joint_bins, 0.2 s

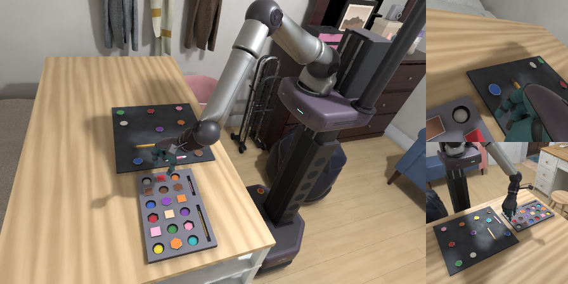R joints -7 65 22 79 97 -54 -42, 662 107 956, 15 4 -99, 53 -85 5, 29, tips 15 16 125, 15 77 125, 6 44 74, -10 41 63, -21 39 57. Torso joints 851. Base. Camera 787 699 1591, -34 -69 -64, -93 33 14

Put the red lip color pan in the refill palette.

146 121 123 141 118 145 120 77 128 128 128 128 128 128 128 128 128 128 128 129 128 128 129 128 128 128 128
